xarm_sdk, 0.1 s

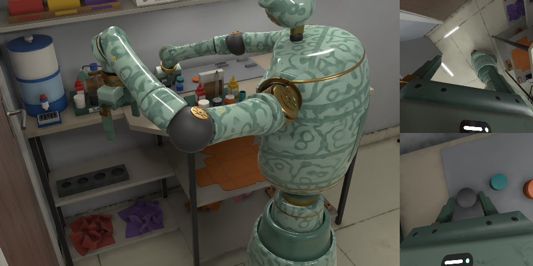R 700 -347 24, 33 -38 -87, -71 -70 3, 56. L 413 410 324, 0 0 -100, 0 -100 0, 110. Base. Camera -135 1150 889, 34 -76 -56, -92 -39 -3
right.set_servo_cartesian([700.1, -346.6, 24.4, 177.9, -30.0, -44.4])
right.set_gripper_position(432)
left.set_servo_cartesian([412.7, 410.2, 323.8, 180.0, 0.0, 0.1])
left.set_gripper_position(850)
base.move(0.0, 0.0, 0.0)

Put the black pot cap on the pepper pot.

right.set_servo_cartesian([699.4, -346.9, 23.7, 177.9, -30.0, -44.4])
left.set_servo_cartesian([412.6, 410.3, 323.8, 180.0, 0.0, 0.1])
